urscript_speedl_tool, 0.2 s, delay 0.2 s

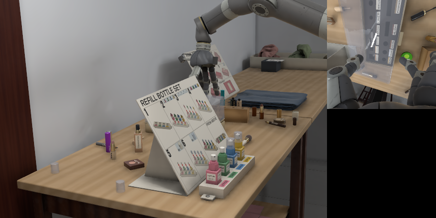R 132 389 1850, -12 97 -23, 44 26 86, 102, tips 0 -64 176, 30 124 157, 0 61 178, -30 125 156. Base. Camera 543, -1 24 97, 100 3 0

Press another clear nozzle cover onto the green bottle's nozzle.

speedl(in_tool([-0.003, -0.053, -0.028, -0.22, -0.01, 0.00]), a=5)
rq_move(92)
set_thumb([0.000, 0.010, 0.000])
set_index([0.000, 0.000, 0.000])
set_middle([0.000, -0.017, 0.000])
set_ring([0.000, 0.000, 0.000])
set_base([0.000, 0.000, 0.00])
